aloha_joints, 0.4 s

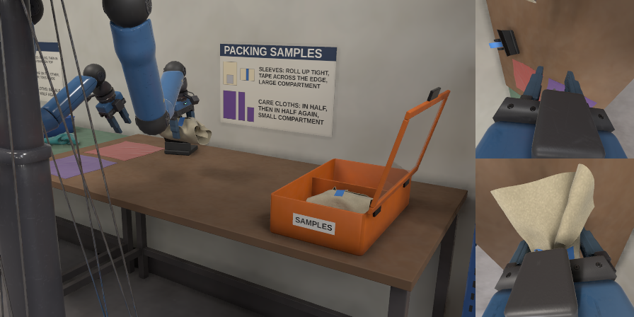R joints -28 23 94 -6 -108 -64, 545 3 183, 18 -1 -98, 98 0 18, 82. L joints -6 -15 139 -3 -94 -85, 421 194 203, 50 0 -86, -86 0 -50, 45. Torso joints 766. Base. Camera -795 -1122 560, 80 53 -27, 55 -83 0
[-0.099, -0.258, 2.423, -0.052, -1.637, -1.486, 0.48, -0.481, 0.404, 1.643, -0.096, -1.881, -1.125, 0.87, 0.766, 0.000, 0.000, 0.000]

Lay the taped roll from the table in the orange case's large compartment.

[-0.102, -0.262, 2.427, -0.055, -1.636, -1.484, 0.48, -0.481, 0.402, 1.658, -0.096, -1.891, -1.126, 0.77, 0.766, -0.004, -0.016, 0.000]
